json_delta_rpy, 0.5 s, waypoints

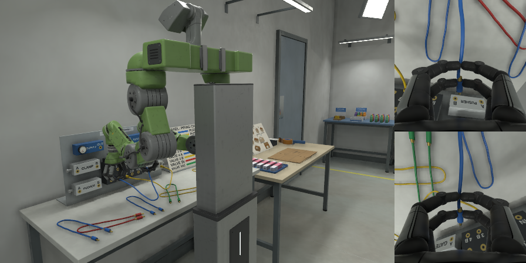R 454 -80 136, 0 1 -100, 47 88 0, 0, tips 20 -8 131, 18 8 131, -18 11 129, -18 -12 129. L 466 106 135, -1 0 -100, -17 99 0, 0, tips 19 8 130, 18 -7 130, -18 -11 129, -18 11 129. Base. Camera -669 804 578, 65 -75 -16, -76 -65 -2

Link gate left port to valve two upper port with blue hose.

{"right": {"position": {"x": 56.7, "y": -93.5, "z": 17.2}, "rotation": {"roll": -0.7, "pitch": 0.0, "yaw": 28.5}, "thumb": {"thumb_x": -0.7, "thumb_y": 20.5, "thumb_z": -17.3}, "index": {"index_x": 0.0, "index_y": -30.9, "index_z": -27.1}, "middle": {"middle_x": 0.0, "middle_y": -28.0, "middle_z": -22.9}, "ring": {"ring_x": 0.0, "ring_y": 29.0, "ring_z": -23.2}}, "left": {"position": {"x": 51.7, "y": -110.7, "z": 24.4}, "rotation": {"roll": -0.1, "pitch": -0.4, "yaw": -9.2}, "thumb": {"thumb_x": 0.3, "thumb_y": -21.2, "thumb_z": -18.0}, "index": {"index_x": 0.0, "index_y": 29.2, "index_z": -26.2}, "middle": {"middle_x": 0.0, "middle_y": 28.6, "middle_z": -22.5}, "ring": {"ring_x": 0.0, "ring_y": -27.9, "ring_z": -21.8}}, "base": {"forward": 0.0, "left": -0.2, "turn_left": 0.0}}
